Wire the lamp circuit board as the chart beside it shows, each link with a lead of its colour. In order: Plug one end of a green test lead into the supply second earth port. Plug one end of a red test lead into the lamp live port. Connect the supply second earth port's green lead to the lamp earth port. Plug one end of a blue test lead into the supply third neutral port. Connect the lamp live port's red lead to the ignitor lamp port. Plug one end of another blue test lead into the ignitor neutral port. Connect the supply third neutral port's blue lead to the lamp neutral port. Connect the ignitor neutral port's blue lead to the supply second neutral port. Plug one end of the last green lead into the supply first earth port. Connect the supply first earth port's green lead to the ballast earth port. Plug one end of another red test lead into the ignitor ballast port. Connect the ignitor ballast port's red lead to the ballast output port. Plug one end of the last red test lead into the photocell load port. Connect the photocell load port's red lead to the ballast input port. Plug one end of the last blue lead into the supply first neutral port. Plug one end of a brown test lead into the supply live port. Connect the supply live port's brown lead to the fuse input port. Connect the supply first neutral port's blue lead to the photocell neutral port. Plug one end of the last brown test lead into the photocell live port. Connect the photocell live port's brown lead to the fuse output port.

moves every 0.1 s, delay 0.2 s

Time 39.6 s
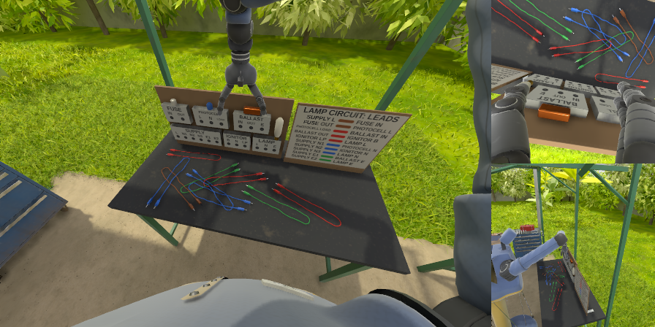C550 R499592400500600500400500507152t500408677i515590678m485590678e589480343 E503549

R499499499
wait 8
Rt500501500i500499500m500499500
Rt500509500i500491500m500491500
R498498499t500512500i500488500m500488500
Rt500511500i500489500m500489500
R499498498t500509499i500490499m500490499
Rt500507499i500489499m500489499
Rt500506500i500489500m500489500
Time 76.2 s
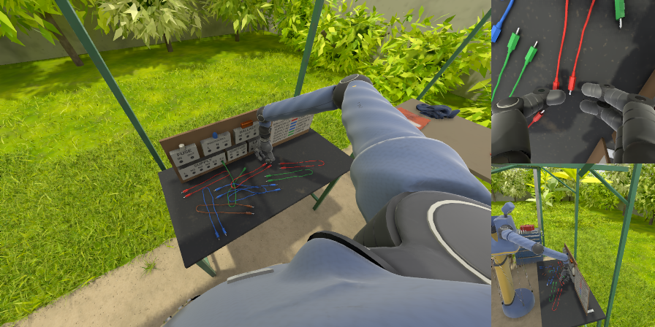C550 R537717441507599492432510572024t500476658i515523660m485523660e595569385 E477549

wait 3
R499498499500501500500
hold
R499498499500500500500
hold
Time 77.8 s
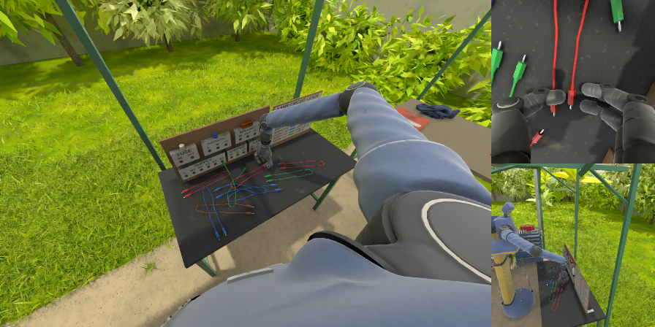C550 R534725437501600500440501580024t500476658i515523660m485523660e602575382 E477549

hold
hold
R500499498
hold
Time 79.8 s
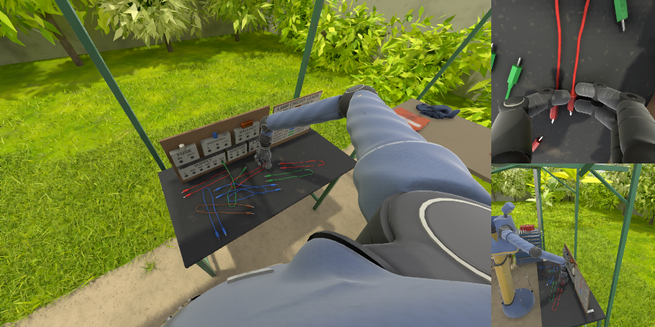C550 R534727437500600500440500580004t500485659i515511660m485512660e602576382 E477549

Ri500498500
Rt500509495i500493496m500492496
Rt500518489i500488491m500486492
R499495499t500523485i500483488m500482489
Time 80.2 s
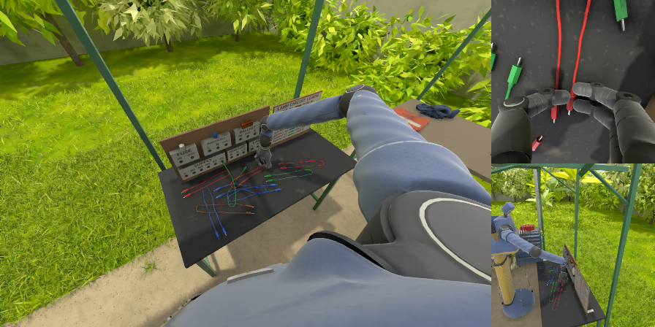C550 R534727437500600500440500580003t500484659i515508661m485511660e602576382 E477549

R499488499e498494502
R500481498m500481489
R500475498
R500475497500498500500
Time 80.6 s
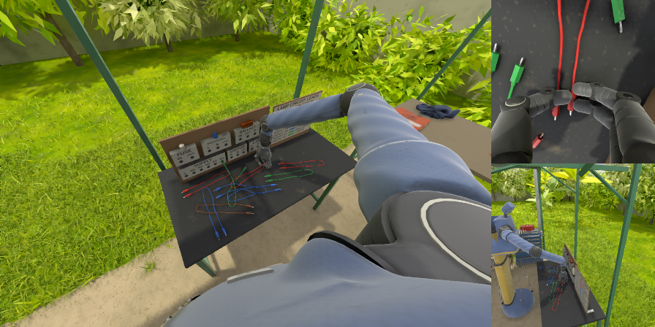C550 R534723437500600500440500580001t500486659i515508660m485511661e603573382 E477549

R500479497500493500500
R498481497500486500500
R497482496500475499500e496485503
R495482496501467499500e493482505
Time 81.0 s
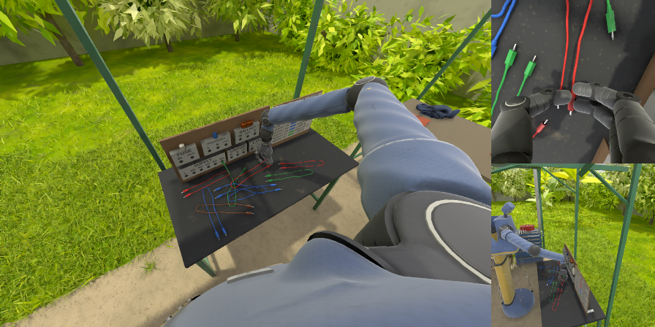C550 R534715436500600501432499573001t500486659i515508660m485511661e606568381 E477549

R494482496501462499500
R495482496501460499500
R495481496501458499500
R495482495502458499500e503493499
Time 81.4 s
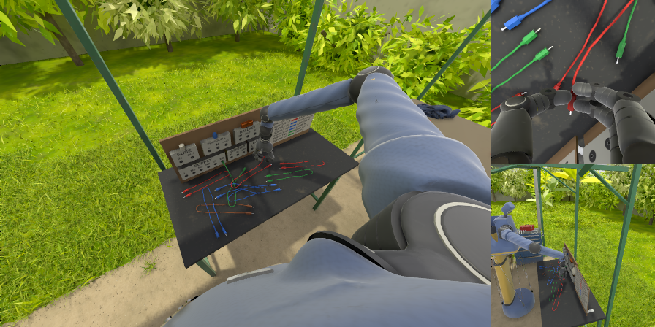C550 R532708435500600502405500530001t500486659i515508660m485511661e606560382 E477549

R493483496502459500500e503494499
R494485499501462500500e499493501
R491488503501467500500e492491504
R490494508501475500500
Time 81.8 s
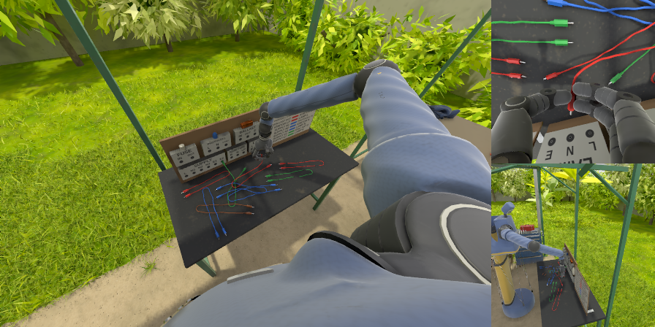C550 R530702435499600504404500472001t500486659i515508660m485511661e606556382 E477549

R488500515500486500500
R487507519500494500500
R488510519
R490511515
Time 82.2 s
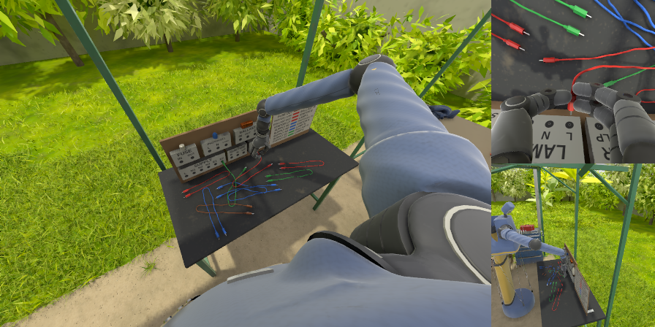C550 R525702441498600503414500449001t500486659i515508660m485511661e600555384 E477549

R494507509501500500500
R496503504
R499500500
hold
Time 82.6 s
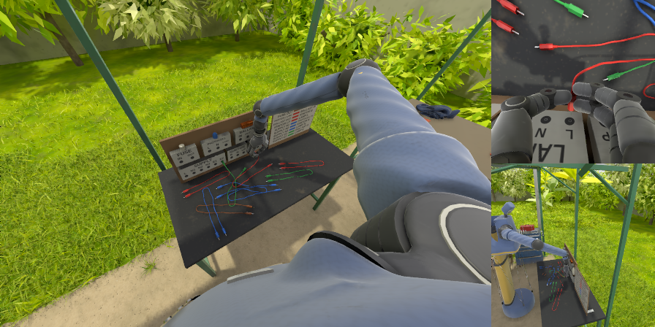C550 R523706445498600504414500449001t500486659i515508660m485511661e595558386 E477549

hold
hold
hold
hold
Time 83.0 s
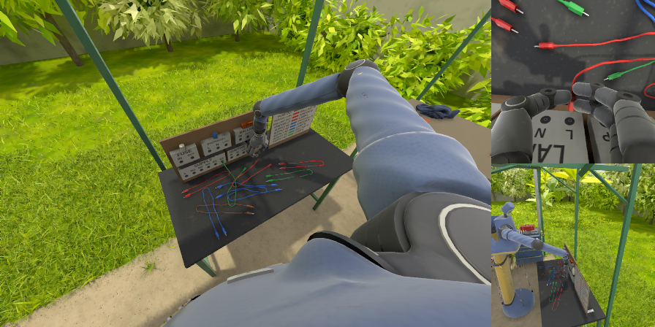C550 R523707445498600504414500449001t500486659i515508660m485511661e595558386 E477549

hold
hold
hold
hold
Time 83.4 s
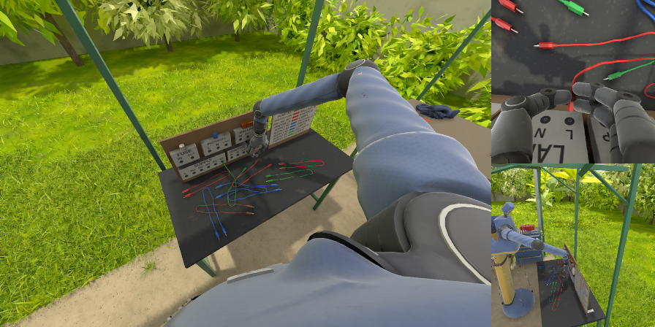C550 R523707445498600504414500449001t500486659i515508660m485511661e595558386 E477549

hold
hold
hold
hold
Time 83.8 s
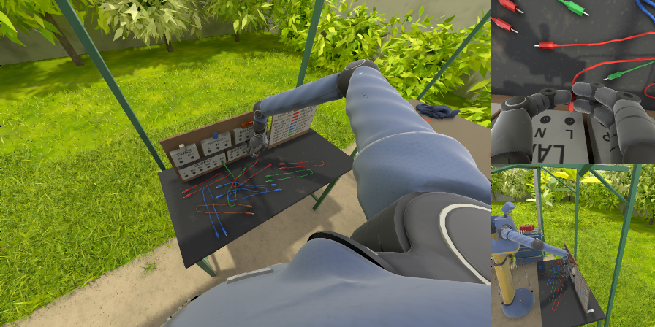C550 R523707445498600504414500449001t500486659i515508660m485511661e595558386 E477549

hold
hold
hold
hold
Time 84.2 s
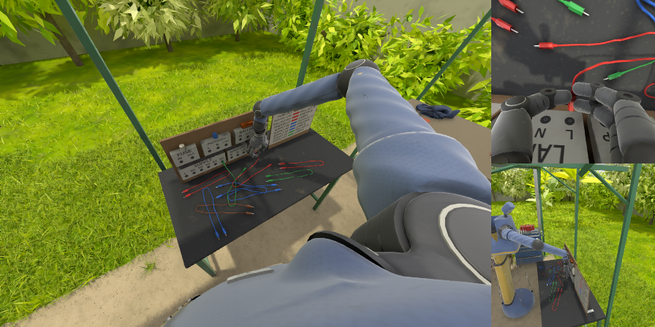C550 R523707445498600504414500449001t500486659i515508660m485511661e595558386 E477549

R498498501
R496499504500501500500
R495499506
R495499505500501500500
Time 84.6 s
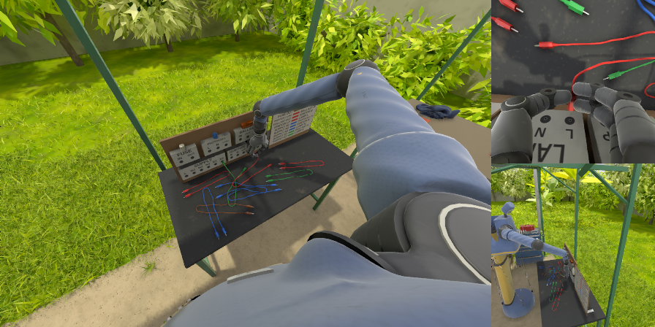C550 R522707447498600504414500450001t500486659i515508660m485511661e594559386 E477549

R495498504
R496498504
R497497504
R497497504
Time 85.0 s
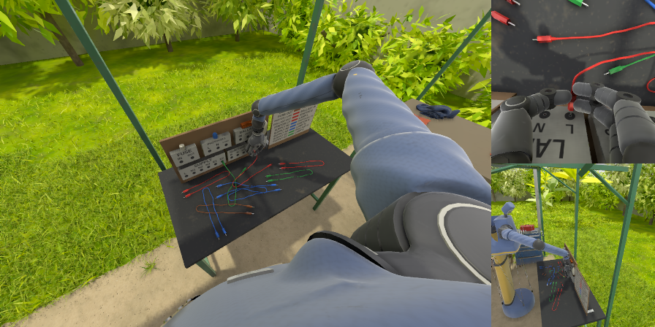C550 R520707449498600504413500450001t500486659i515508660m485511661e592559387 E477549

hold
hold
hold
hold
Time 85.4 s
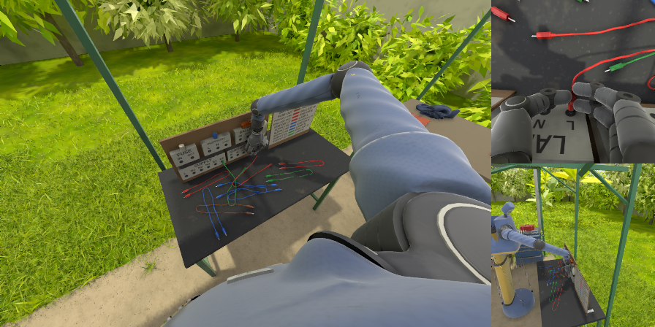C550 R520707450498600504413500451001t500486659i515508660m485511661e590560387 E477549

hold
R497496502e493500502
R496495505e491499502
R494495507
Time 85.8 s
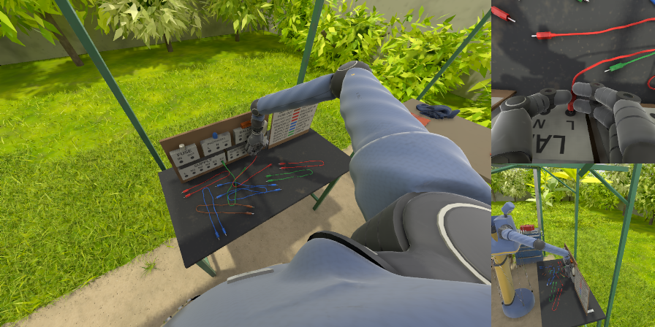C550 R520707450498600504413500451001t500486659i515508660m485511661e590559388 E477549

R494495508
R495496506t500522484i500482488m500480487
hold
R498497501
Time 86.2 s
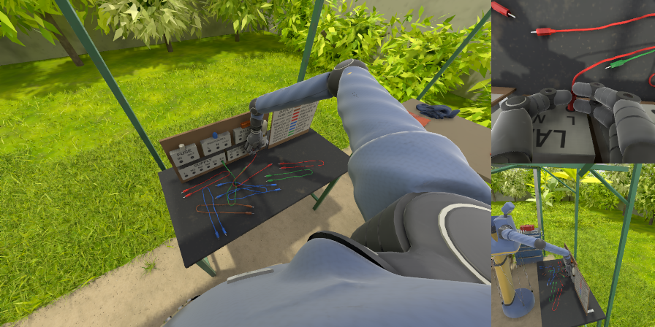C550 R519706452498600503413500450001t500486659i515508660m485511661e587559388 E477549

R499497499
hold
hold
hold
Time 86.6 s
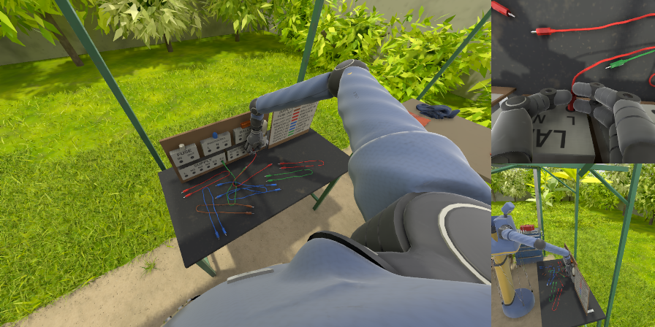C550 R519706452498600504413500450001t500486659i515508660m485511661e588559388 E477549

hold
R499498499t500521485i500483489m500481488
R499498498t500511492i500493494m500491493
Rt500497498i500507498m500504497
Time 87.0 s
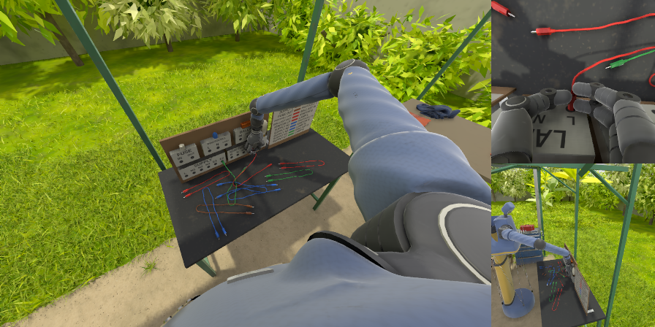C550 R519706452498600504413500450001t500486659i515508660m485511661e588559388 E477549

Rt500490500i500514500m500511499
R500497498t500488500i500515500m500512500
hold
Rt500497500i500504500m500503500
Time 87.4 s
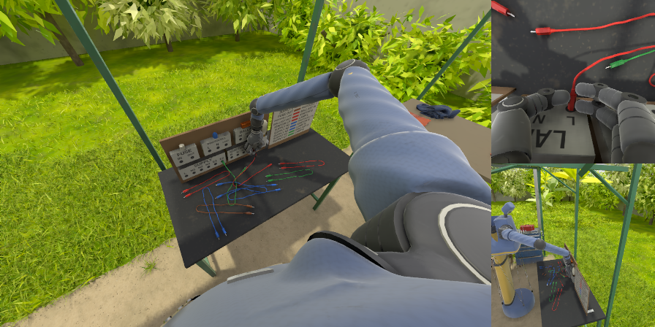C550 R519706452498600504413500450018t500479659i515519660m485519660e589559388 E477549

hold
hold
hold
hold
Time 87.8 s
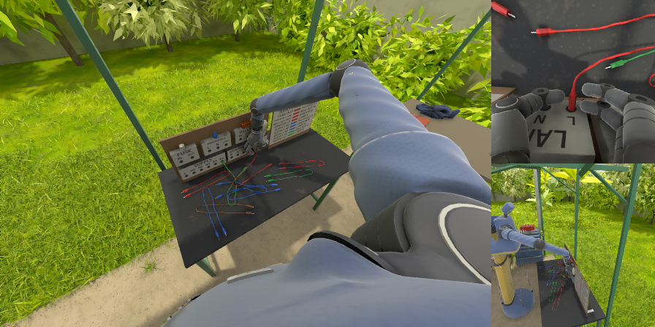C550 R519706452498600504413500450025t500475659i515523660m485523660e589559388 E477549

hold
hold
hold
hold
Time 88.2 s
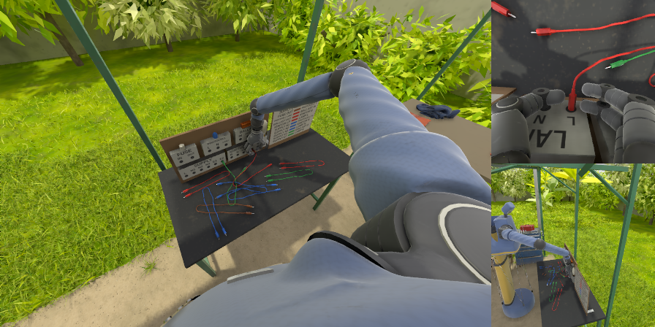C550 R519706452498600504413500450025t500476659i515523660m485523660e589559388 E477549

hold
R500492496
R500485494499501499500
R500477490497501498500
R496475486497501498500
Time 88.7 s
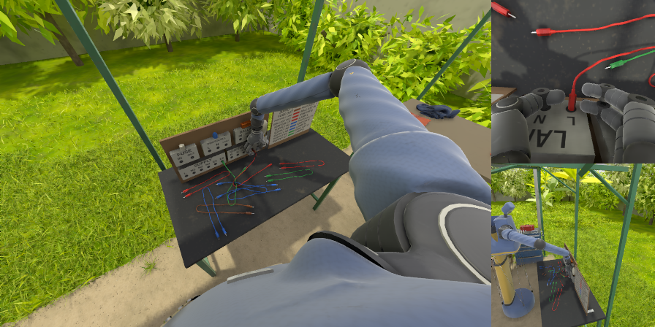C550 R519705451498600504413500451025t500476659i515523660m485523660e590557387 E477549

R486480481498501499500
R475491476499502499500e487498504
R464500470499504499500e478503506
R458507468499505499500e473509506
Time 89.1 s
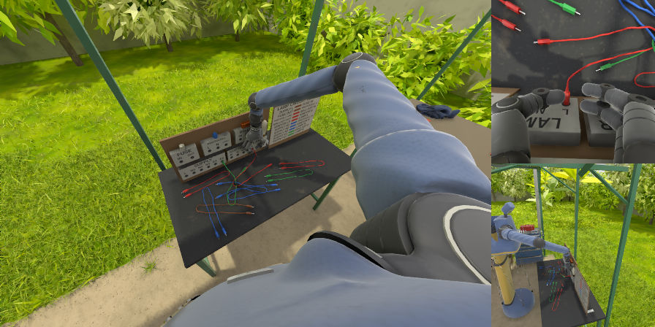C550 R516697445499600501412500452025t500476659i515523660m485523660e589553388 E477549

R460519470499505500500e472517506
R466532474500505500500e474527504
R477540481500505500500e479534502
R487538490500505501500e483531501
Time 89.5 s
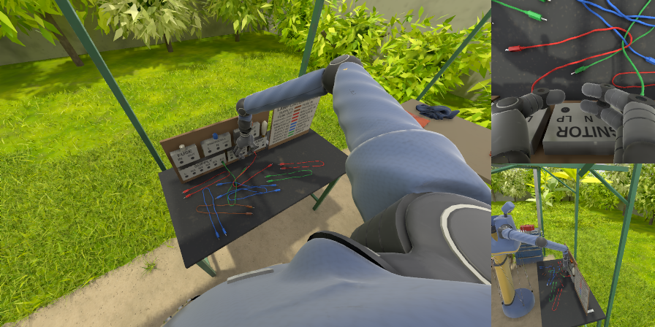C550 R500703434500600500409500458025t500476659i515523660m485523660e579560391 E477549

R496536494500506501500e487527500
R499528496500508501500
R503516496500515501500
R504508494500523502500
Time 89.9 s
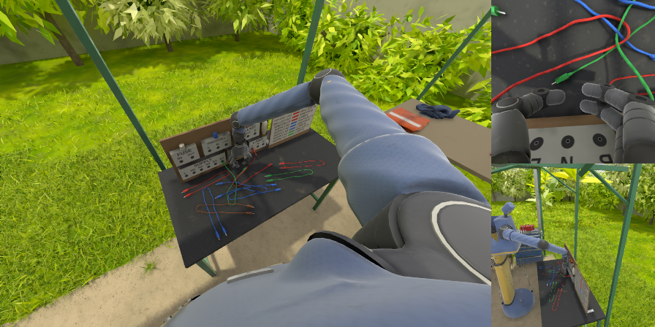C550 R495719430500600499406500466025t500476659i515523660m485523660e573569390 E477549

R506501493501531503500
R508500492500536502500e520515494
R506499493500536502500e518513494
R504499494500533502500e514512495
